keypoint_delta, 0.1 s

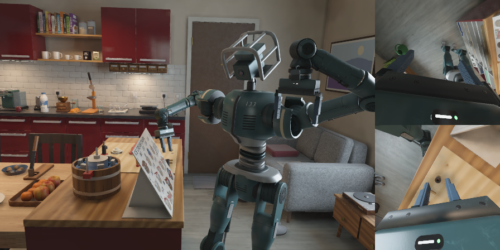R -103 456 1517, 20 96 -20, -70 0 -72, 38. L 345 139 857, 0 100 0, -73 0 68, 110. Base. Camera 564, 1 20 98, 100 -3 0

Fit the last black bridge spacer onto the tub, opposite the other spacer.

R501520500499501501499501501 L500500500 B500500500
